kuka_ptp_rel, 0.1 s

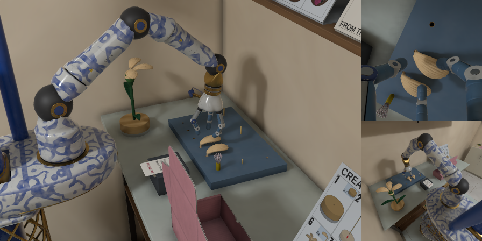R joints -10 50 -6 82 7 57 2, 569 62 97, -14 0 -99, 99 -1 -14, 52, tips 0 -34 147, 29 17 147, -29 17 147. Torso joints 584. Base. Camera 23 -1288 958, 27 83 -49, 94 -34 -4

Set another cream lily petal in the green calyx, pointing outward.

GRIP(52.0)
